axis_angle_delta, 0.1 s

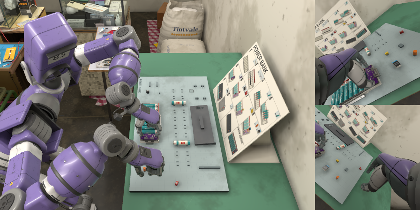R 478 -318 122, 0 0 -100, 99 17 0, 24, tips 15 20 124, 15 74 126, 6 44 75, -10 40 66. L 468 -89 46, 0 0 -100, -100 0 0, 30, tips 15 -15 124, 16 -76 126, 6 -45 63, -10 -43 55. Base. Camera 509 -857 911, -1 73 -68, 100 0 -1

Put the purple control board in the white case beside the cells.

right rotation: 0.08 0.03 -1.00 0.1; gripper: 2.3; thumb: 0.0 0.0 0.0; index: 0.0 0.0 0.0; middle: 0.0 0.0 0.0; ring: 0.0 0.0 0.0
left position: 0.1 0.1 -0.2; rotation: -0.81 -0.41 0.41 1.2; gripper: 1.5; thumb: 0.0 -1.0 -0.1; index: 0.1 1.0 -0.2; middle: 0.0 0.0 0.0; ring: 0.0 0.1 0.1
base: 0.0 0.0 0.0
